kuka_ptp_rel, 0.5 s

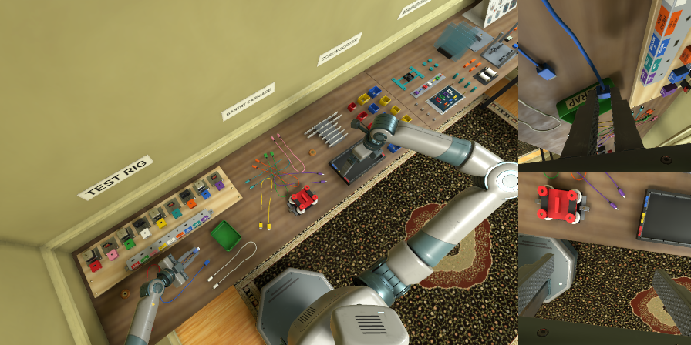R joints -5 124 16 113 124 -85 28, 438 -459 403, 0 0 -100, 0 -100 0, 128. L joints 74 69 -95 104 -61 36 -81, 590 280 91, 26 -69 -68, 95 7 30, 16. Torso joints 694. Base. Camera 297 123 1353, 32 -23 -92, -58 -81 0

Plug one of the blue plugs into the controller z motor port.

R: PTP_REL {A1 0.14, A2 0.21, A3 0.17, A4 -0.32, A5 0.32, A6 -0.33, A7 -0.18}
L: PTP_REL {A1 11.46, A2 -6.33, A3 -3.89, A4 5.30, A5 -33.55, A6 8.89, A7 -0.96}
L: GRIP(0.2)
SET_torso({t1 -3.5})
